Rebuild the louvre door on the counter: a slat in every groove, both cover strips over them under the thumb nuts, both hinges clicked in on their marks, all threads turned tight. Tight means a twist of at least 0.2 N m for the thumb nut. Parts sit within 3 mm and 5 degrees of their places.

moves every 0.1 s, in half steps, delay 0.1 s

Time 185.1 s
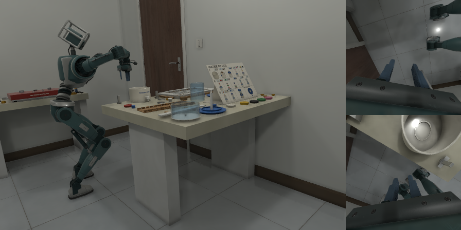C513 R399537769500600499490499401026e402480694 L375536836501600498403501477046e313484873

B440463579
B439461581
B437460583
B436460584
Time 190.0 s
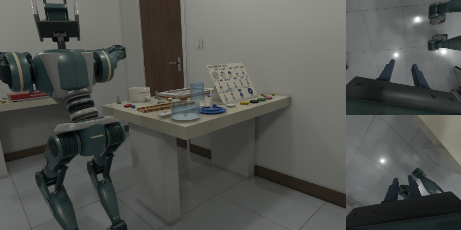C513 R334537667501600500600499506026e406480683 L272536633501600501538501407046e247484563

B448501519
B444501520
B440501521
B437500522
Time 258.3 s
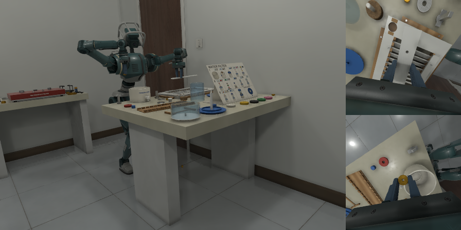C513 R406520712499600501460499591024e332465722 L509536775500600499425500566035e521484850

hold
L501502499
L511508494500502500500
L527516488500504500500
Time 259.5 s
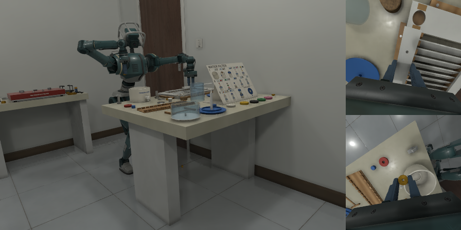C513 R406519713499600500460499591024e332465722 L533556764499600499435500576035e520495839

L503520497
L500508500
L500502500
hold
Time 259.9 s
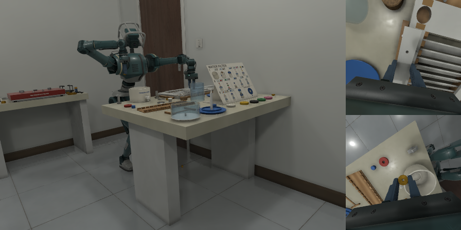C513 R406519712499600500460499591024e332465722 L534560763500600499436501576035e520498838

L500500500
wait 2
L494500508
L486502517501500499500
L480506525
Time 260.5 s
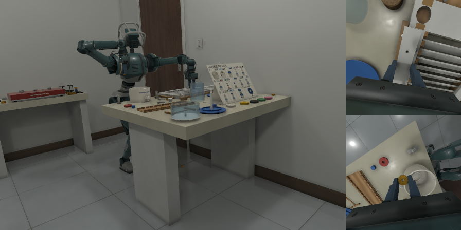C513 R406519712499600500460499591024e332465722 L534560764500600499435501576035e520498838

L477508528
L481512521501502501500
L490512510
L497510503
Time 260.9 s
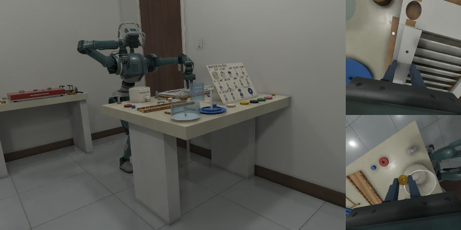C513 R406519713499600500460499591024e332465722 L529562769500600499436501577035e522498844

hold
hold
hold
L501502501499498499500
L501506501
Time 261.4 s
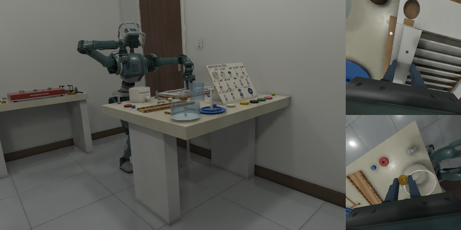C513 R406519713499600500460499591024e332465722 L529563769499600500436500577035e522499844

L501508501
L500508500
L499508499
L500508500
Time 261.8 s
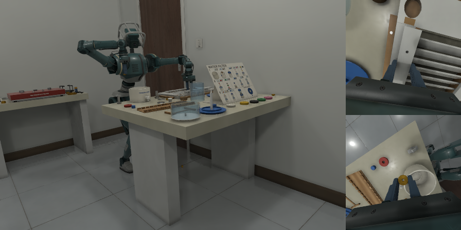C513 R406519713499600500460499591024e332465722 L529565769500600499435501576035e522499844

hold
L500502500
hold
hold
L500504500
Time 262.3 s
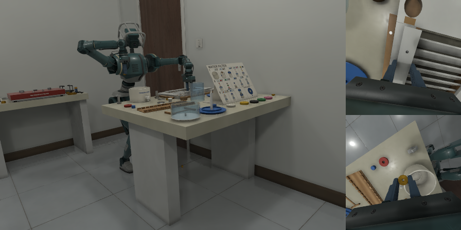C513 R406519713499600500460499591024e332465722 L529566769500600499435501576035e522500844

L500508500
L500512500501500501500
L499510499501500501511
L499506499
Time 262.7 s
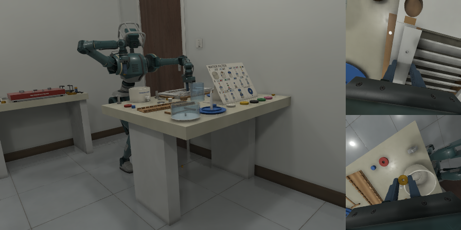C513 R406519713499600500460499591024e332465722 L529567769500600499436500576035e522501844

L500502500
hold
hold
hold
L500484500
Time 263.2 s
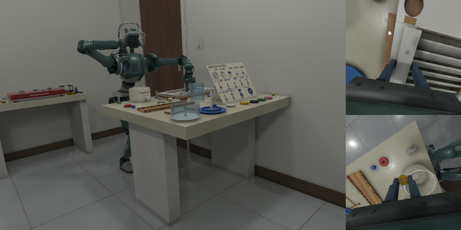C513 R406519713499600500460499591024e332465722 L529568769499600499436500576046e522501843

L497470497
L482458484499504499500
L461460468500510500503e490474473
L437472450500514500500
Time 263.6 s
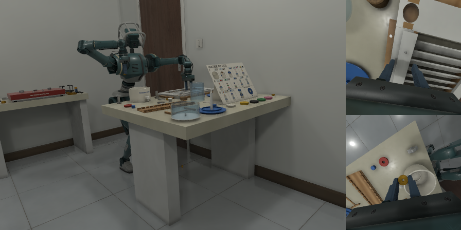C513 R406519713499600500460499591024e332465722 L527562767500600499437501578046e521499843

L420490438500518500500
L413500434500520500500
L413500431500518500500
L413498431500518500500e461498429
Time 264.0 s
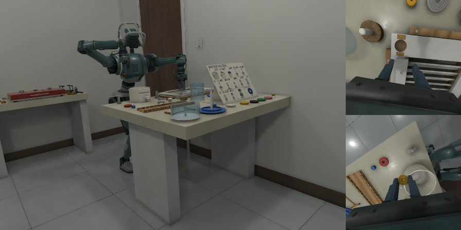C513 R406519713499600500460499591024e332465722 L508559753500600499449500586049e515497828

L413500431500518500500e456500429
L413500431499520501500e451504430
L416504434499518501500e446504430
L429514444500516500500
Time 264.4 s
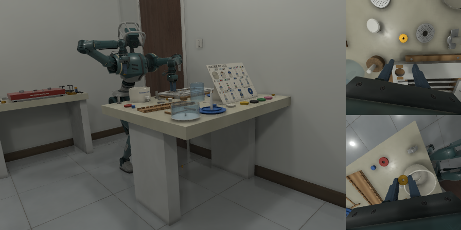C513 R406519713499600500460499591024e332464721 L490560739499600499461500592049e505497812

L444524457499512499500
L469530474
L489528489500502500500
L497520497
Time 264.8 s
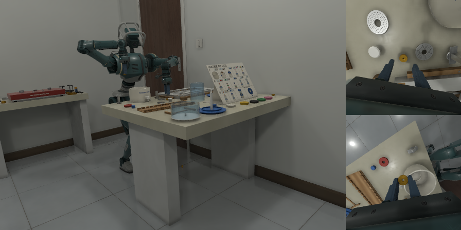C513 R406519713499600500460499591024e332465722 L482564732499600499466500594049e499500806

hold
L500502500
hold
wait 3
L500510500500502500491
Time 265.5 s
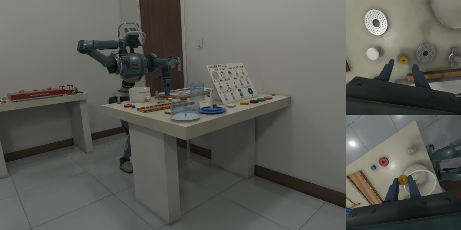C513 R406519713499600500460499591024e332465722 L482566732499600500466500594049e498502805

L499522501
L499534501499500501500
L500536500
L501532501
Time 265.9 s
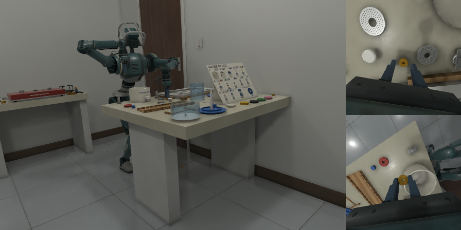C513 R406519713499600500460499591024e332465722 L482571732499600499466500594040e498504806

L500522500
L500510500
L500504500
L500502500
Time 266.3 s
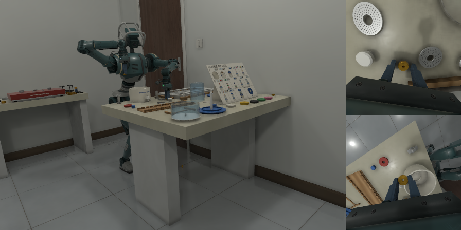C513 R406519713499600500460499591024e332465722 L482575732499600499466501594040e498507806

hold
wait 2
L500500500500500500460
hold
hold
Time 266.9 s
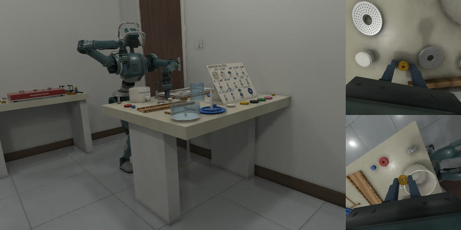C513 R406519713499600500460499591024e332465722 L482575732499600499466501594030e498507806

hold
hold
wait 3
L500484500
L500468500
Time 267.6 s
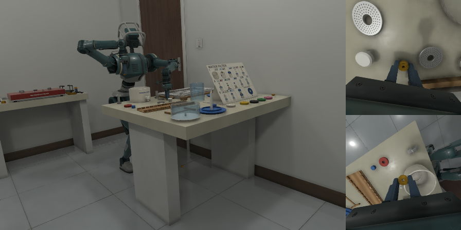C513 R406519713499600500460499591024e332465722 L482575732499600499466500594025e498507806

L500444500e504462501
L504430504501498499500e506454506
L524434521501488499500
L549452542500478500500
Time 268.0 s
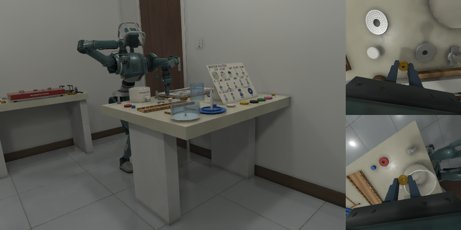C513 R406520713499600500460499591024e332464721 L482563733499600499465501594025e499500806

L570470557500470500500
L578484566500466500500
L581492569500462500500
L583494570500462500500e546488573
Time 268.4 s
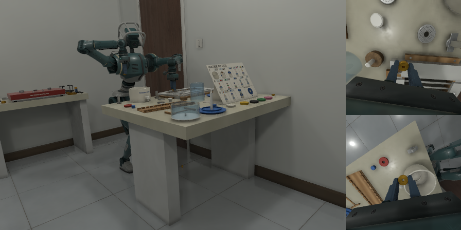C513 R406519712499600500460499591024e332465722 L497558745500600499445501584025e509497818

L583494570501462501500e539488571
L583492567501462501500e533490574
L584494569501464499500
L583492570501464499500
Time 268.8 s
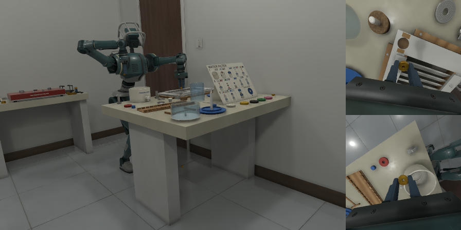C513 R406519713499600500460499591024e332465721 L515556759499600499424500565025e518495833

L583492570500462500500
L583492567500462500500
L584494569500464500500e512494558
L584492569501464499500
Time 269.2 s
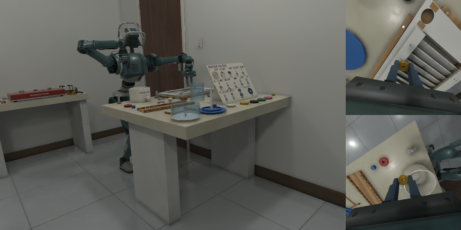C513 R406519713499600500460499591024e332465722 L532555774500600499410500543025e522495848

L584492569500462500500
L581494569500462500500
L583494570500462500500
L581492569501464499500
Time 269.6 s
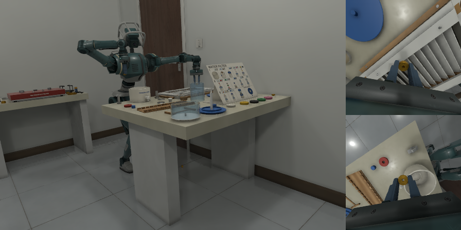C513 R406519713499600500460499591024e332465721 L550553789500600499401500517025e524494859

L583494567501464499500e500496525
L580498567500464500500e500494520
L567510555500470500500
L548526540500478500500
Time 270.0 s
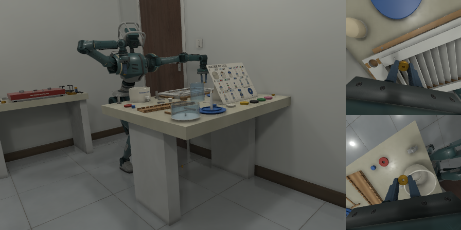C513 R406519713499600500460499591024e332465722 L567553803500600499400500490025e524494865

L527534522501488499500
L511530509
L501518501
L500508500
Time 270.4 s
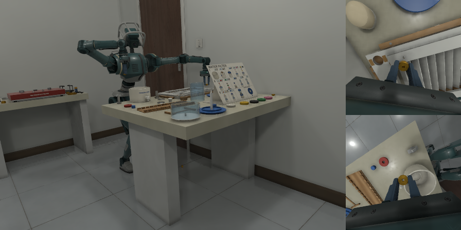C513 R406519713499600500460499591024e332465722 L572559807500600500401500483025e524497865

L500502500
hold
hold
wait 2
L500504494
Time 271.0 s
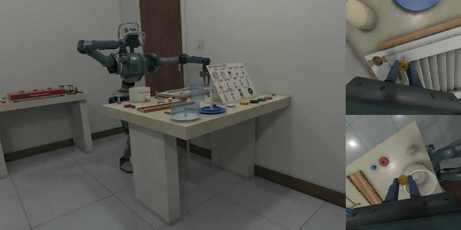C513 R406519713499600500460499591024e332465722 L572559807500600499401500483025e524498865

L502510490499500501500
L502516487
L502520490
L500518494
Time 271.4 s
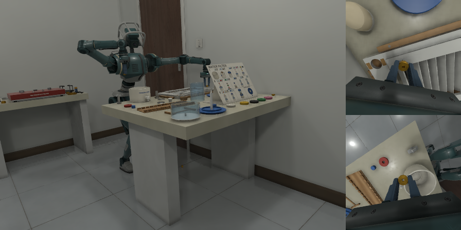C513 R406519713499600500460499591024e332465722 L572562805500600499401499483025e524499864

L500514500499498499500
L500510500
L500510500500500500500
hold
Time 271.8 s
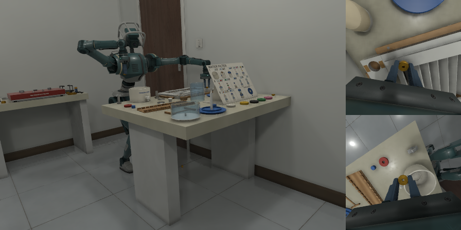C513 R406519713499600500460499591024e332465722 L572565805500600498402500482025e524500863

hold
hold
L500500500500532500500
L499500499500566500500
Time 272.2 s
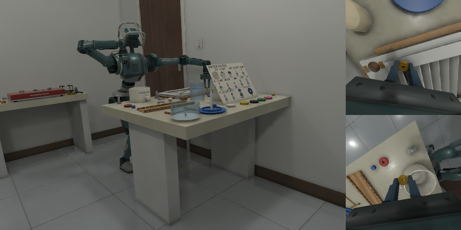C513 R406519713499600500460499591024e332465722 L572565805500600499401500484025e524500863

L499500499500592500500
L499500499500606500500e497498500
L499500499500614500500
L499502499500614500500
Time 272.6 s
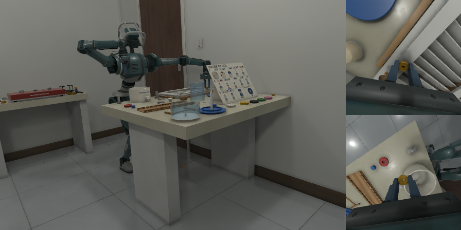C513 R406519713499600500460499591024e332465722 L572565805500600499419501559025e524501863

L499502499500614500500
L499502499500614500500e501500501
L499502499500614500500
L499502499500614500500
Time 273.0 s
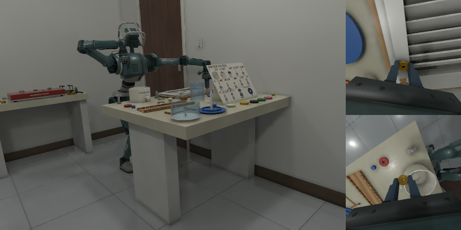C513 R406519713499600500460499591024e332465722 L572565805500600499477501597025e524502863

L499502499500614500500
L499502499500614500500e501498501
L499502499500614500500
L499502499500614500500
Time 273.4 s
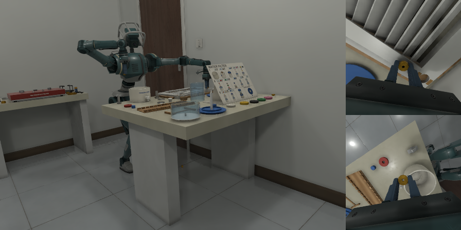C513 R406519713499600500460499591024e332465721 L572565805500600499555501583025e524502863

L500502500500616500500
L500502500500614500500e500498503
L500502500500614500500
L500502500500614500500
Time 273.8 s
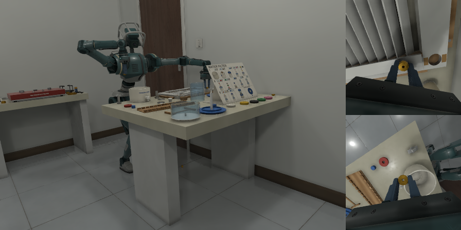C513 R406519713499600500460499591024e332465722 L572565805500600499599500517025e524502863

L500502500499614499500
L500502500499614499500e500500506
L500502500500614500500
L500502500500614500500
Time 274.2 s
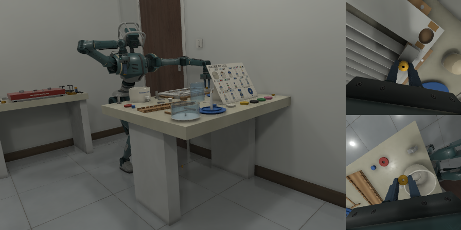C513 R406519713499600500460499591024e332465722 L572565805500600499579499439025e524503863

L500502500499614499500
L500502500499614499500e500498506
L500502500500614500500
L500502500500612500500
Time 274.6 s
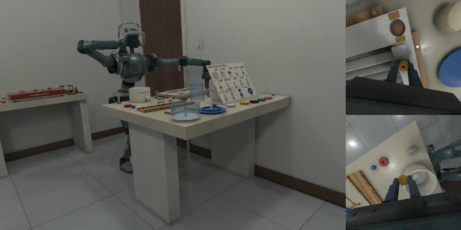C513 R406519713499600500460499591024e332465722 L572565805500600499509499400025e524503863

L500502500499600499500
L500502500500578500510e500498500
L500502500500518500508
L501500499500456500500
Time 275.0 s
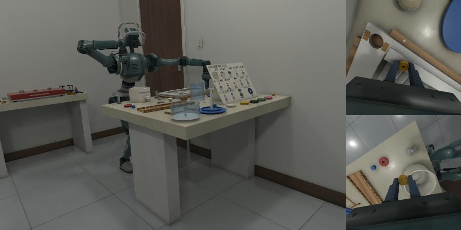C513 R406519713499600500460499591024e332465722 L572566805500600499449499414032e524503863

L500500500500412500500
L500500500500392500500e500496500
L500500500500386500500
L501498501500384500500
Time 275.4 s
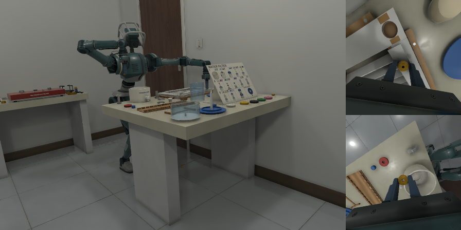C513 R406519713499600500460499591024e332464721 L572566805500600499510499401033e524503863

L500500500500384500500
L500502500500384500500e500494503
L500500500500386500500
L500498500500384500500
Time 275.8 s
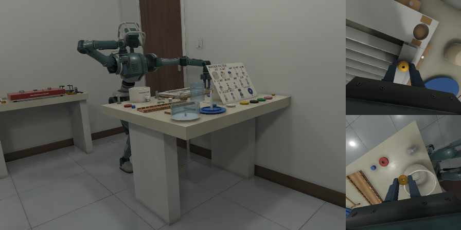C513 R406520713499600500460499591024e332465721 L572566805500600499580499440033e524503863

L500498500500384500500
L500502500499384501500e501494501
L500502500499384501500
L500500500500386500500
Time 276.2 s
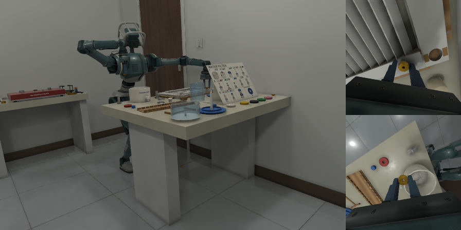C513 R406519713499600500460499591024e332465722 L572566805500600498598500519033e524502863

L500500500501386501500
L500500500500384500500
L500500500500384500500e501496499
L500500500500384500500
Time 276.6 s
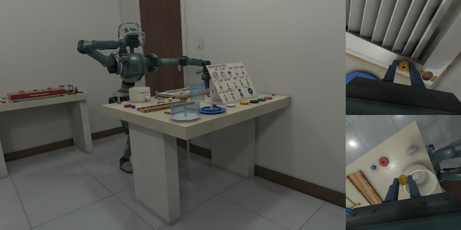C513 R406519713499600500460499591024e332465722 L572566805500600499552501585033e524502863

L501498499499386501500
Re501500501 L500502500499386501500e500496500
L500500500500386500500
L500498500500384500500
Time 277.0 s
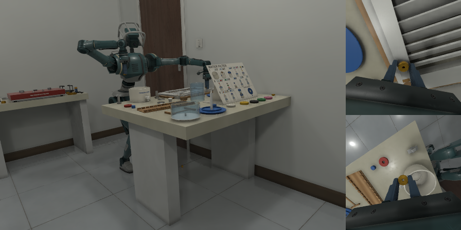C513 R406519713499600500460499591024e332464722 L572566805500600498473502596033e524502863

L500498500500384500500
Re500500500 L499500501500384500500e500496500
L500502500500386500500
L500500500499388501500
